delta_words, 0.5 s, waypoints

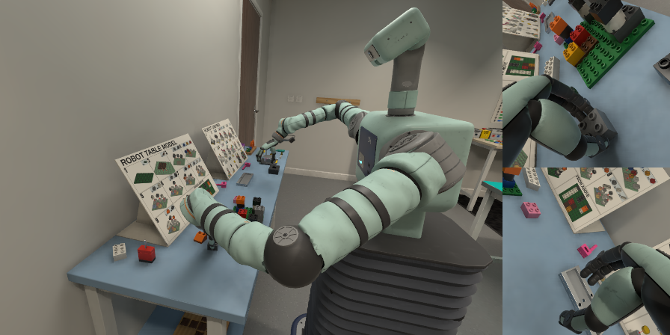R 91 351 1090, 0 100 0, -98 0 -21, 46, tips 13 10 104, 18 68 105, 3 69 105. L -93 463 602, 0 100 0, -10 0 -100, 26, tips 13 -19 104, 18 -57 105, 4 -58 105. Base. Camera 483, 2 33 94, 100 -5 0

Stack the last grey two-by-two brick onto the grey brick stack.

R right 0t500500500i500500500m500501500 L right 3 up 46 away 3 close 15t503472489i499519493m500511496
